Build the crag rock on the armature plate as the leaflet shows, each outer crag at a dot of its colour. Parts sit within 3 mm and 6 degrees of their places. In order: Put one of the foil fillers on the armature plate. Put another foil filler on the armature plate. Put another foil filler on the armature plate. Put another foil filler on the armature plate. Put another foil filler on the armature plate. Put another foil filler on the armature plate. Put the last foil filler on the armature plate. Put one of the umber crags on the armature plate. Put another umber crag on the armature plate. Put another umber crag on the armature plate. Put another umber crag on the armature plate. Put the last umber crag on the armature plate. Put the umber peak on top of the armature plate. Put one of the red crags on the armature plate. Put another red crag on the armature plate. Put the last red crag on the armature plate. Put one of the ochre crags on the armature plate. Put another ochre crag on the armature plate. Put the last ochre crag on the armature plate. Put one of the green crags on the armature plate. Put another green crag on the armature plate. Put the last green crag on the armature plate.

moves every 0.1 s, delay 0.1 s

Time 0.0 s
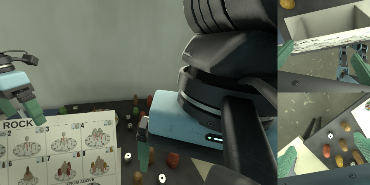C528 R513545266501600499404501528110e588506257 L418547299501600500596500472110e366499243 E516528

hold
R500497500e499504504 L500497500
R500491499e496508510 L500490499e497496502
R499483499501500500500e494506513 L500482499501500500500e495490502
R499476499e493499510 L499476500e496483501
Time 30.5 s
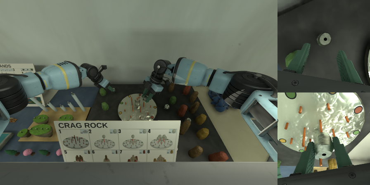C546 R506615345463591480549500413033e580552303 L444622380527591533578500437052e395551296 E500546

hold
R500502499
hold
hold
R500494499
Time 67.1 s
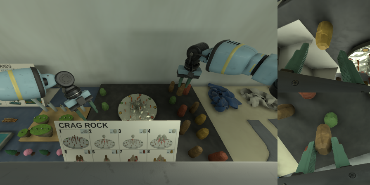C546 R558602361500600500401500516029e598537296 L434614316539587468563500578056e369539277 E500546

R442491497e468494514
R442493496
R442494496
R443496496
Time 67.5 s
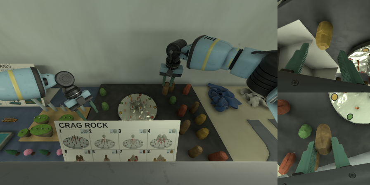C546 R535599360500600500401500516029e587535301 L434614317539587468563500578056e369539277 E500546

R442497497
R443497497
R447499496
R454500497
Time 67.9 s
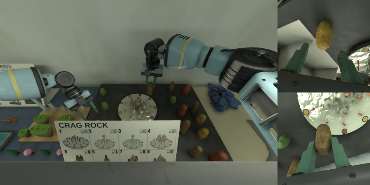C546 R511598358500600500401500516029e569536305 L434614317539587468563500578056e370539277 E500546

R465502498
R476502498
R488502499
hold
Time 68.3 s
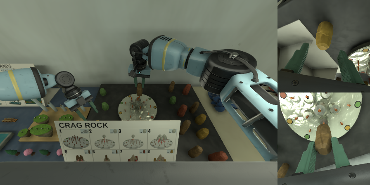C546 R497599357500600500401500516029e554537306 L434614317539587468563500578056e370539277 E500546

hold
hold
R500501496
R499502492
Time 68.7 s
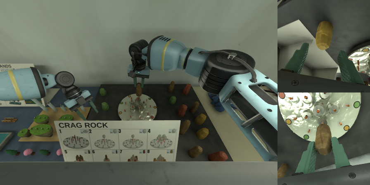C546 R497599357500600500401500516029e554537306 L434614317539587468563500578056e369539277 E500546

R499503492
R499503496
R500504498
R500505499
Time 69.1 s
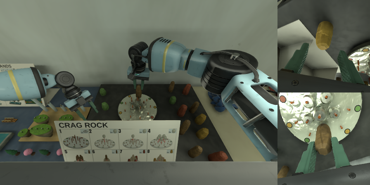C546 R496600355500600500401500516029e555537306 L434614317539587468563500578056e369539277 E500546

R500507500
R500508501
R500505500
hold
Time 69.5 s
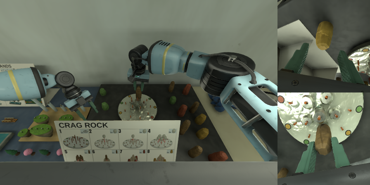C546 R496604355500600500401500516029e555539306 L434614317539587468563500578056e369539277 E500546

R500499500
hold
R500500500
R500504500
R500509500
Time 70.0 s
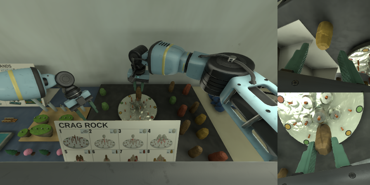C546 R496604355500600500401500516029e555540306 L434614317539587468563500578056e369539277 E500546

R500508500
R500505500500499500510
R500502500500499500505
hold
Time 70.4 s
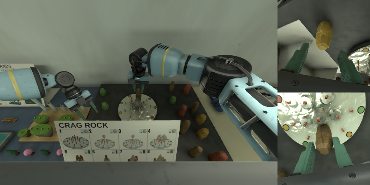C546 R496607355500600500401500515039e555541306 L434614317539587468563500578056e369539277 E500546

hold
R500498500
R500486499
R501474498
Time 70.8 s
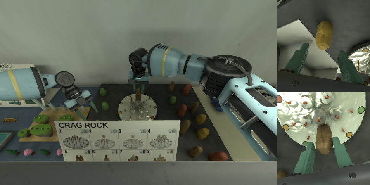C546 R496606354500600500401500515034e555541306 L434614317539587468563500578056e369539277 E500546

R507471493499500500500
R514476486497501500516e521482499
R525484475496501501500e537484497
R535491464495500501500
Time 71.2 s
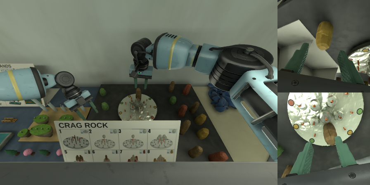C546 R500595350500600498401500516049e560534305 L434614316539587468563500578056e369539276 E500546

R541496458495500501500
R543503455493500501500
R543506455493500501500
R543509456493500501500
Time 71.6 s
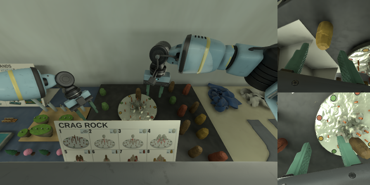C546 R518594332498599490401500516050e583531302 L434614317539587468563500578056e369539277 E500546

R543511456492500501500
R543512455492500501500e545506475
R542514455492500501500e543506472
R542514456492500500500
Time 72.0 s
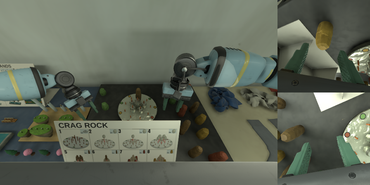C546 R536598312496598480401499516050e605534292 L434614316539587468563500578056e369539276 E500546

R542515456493500500500
R541516457493500501500
R538517460494500501500
R533515465496500500500
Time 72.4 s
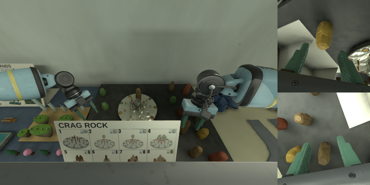C546 R554605293495595470401500516050e622538277 L434614316539587468563500578056e369539277 E500546

R524513473497500500500
R516510482498500500500
R508506491
hold
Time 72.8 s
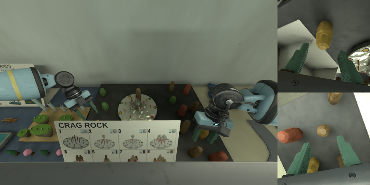C546 R563610283494594467401500516050e631542264 L434614316539587468563500578056e369539277 E500546

hold
hold
hold
R498509496499500500492e499500502
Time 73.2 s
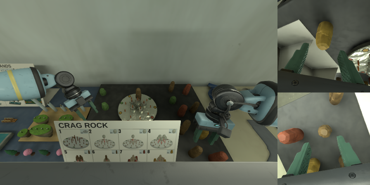C546 R564610283495594467401500516050e632543263 L434614316539587468563500578056e369539277 E500546

R497519491e498503503
R497523490
R498522492
R499517494
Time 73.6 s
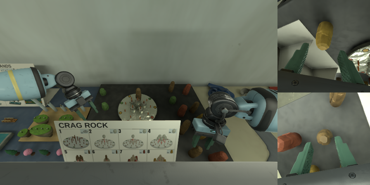C546 R563619279495594466401500516042e631545264 L434614317539587468563500578056e369539277 E500546

R499512495
R499507497
R500504499
hold
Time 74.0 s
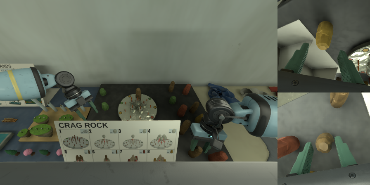C546 R562622278495594466401500516042e631547264 L434614317539587468563500578056e369539277 E500546

R500500500
R500500500500500500460
R500500500500500500460
R500500500500500500465
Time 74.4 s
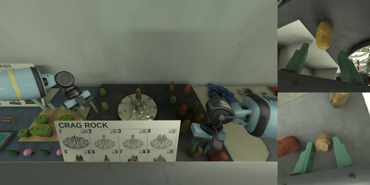C546 R562623278494594466401500516030e631547264 L434614317539587468563500578056e369539277 E500546

hold
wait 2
R499487500
R497473502500501500500
R490467509501503500500
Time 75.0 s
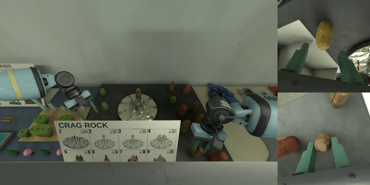C546 R562621278494594466401500516030e631546264 L434614316539587468563500578056e369539277 E500546

R481467517500506500500
R470469526499508500500e481485529
R463473532500510500500e474484535
R459477536500512500500e470487536
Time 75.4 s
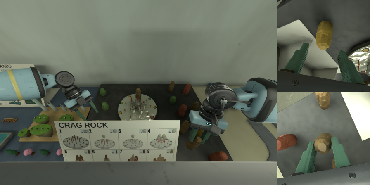C546 R554607285492594467403500524030e627541271 L434614317539587468563500578056e369539277 E500546

R457481537500513501500e468491534
R457485538500513501500e466492532
R457487538500513501500e463493530
R456489538501513500500
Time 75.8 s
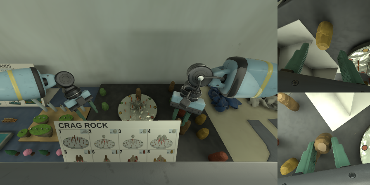C546 R536598301486594468409501542030e613536286 L434614316539587468563500578056e369539277 E500546

R456492538501512500500
R456495539500512501500
R457497539500511501500
R461501535501510500500
